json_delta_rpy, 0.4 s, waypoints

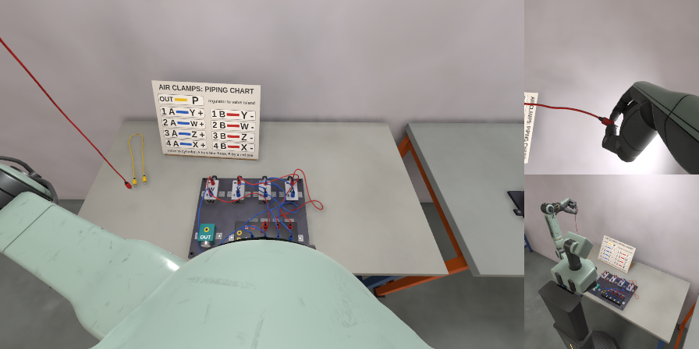R 520 400 744, 63 -59 -50, 76 60 26, 1, tips 22 41 129, 25 67 131, 8 54 75, -14 52 67. Base. Head 0 56. Camera 101 0 811, 56 0 -83, 0 -100 0

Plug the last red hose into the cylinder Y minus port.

{"arm": {"position": {"x": -0.1, "y": 0.0, "z": 0.1}, "grip": 0.00, "thumb": {"thumb_x": -0.4, "thumb_y": 4.0, "thumb_z": -1.2}, "index": {"index_x": 0.9, "index_y": -6.4, "index_z": -4.2}, "middle": {"middle_x": 0.0, "middle_y": -0.1, "middle_z": 0.3}, "ring": {"ring_x": 0.0, "ring_y": 0.0, "ring_z": -0.1}}, "base": {"forward": 0.2, "left": 0.0, "turn_left": 0.0}}
